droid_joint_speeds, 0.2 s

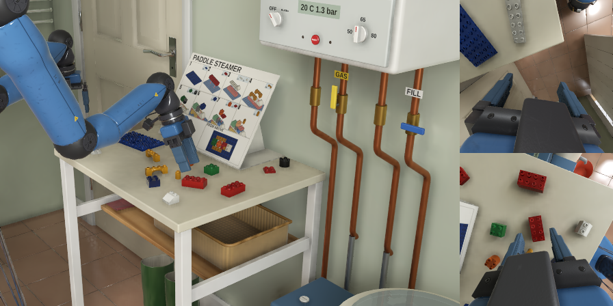R joints -15 21 85 -21 -100 71, 585 -165 65, 18 -32 -93, -88 -48 0, 54. L joints 20 21 96 1 -112 -145, 536 376 104, 8 1 -100, -81 59 -6, 94. Torso joints 678. Base. Camera -406 -1350 677, 65 67 -35, 72 -69 2

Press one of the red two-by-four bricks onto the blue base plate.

[0.06, -0.02, -0.20, 0.02, 0.22, 0.03, 0.43, 0.00, 0.00, -0.01, 0.00, 0.00, 0.00, 0.00, 0.000, 0.000, 0.000, 0.00]
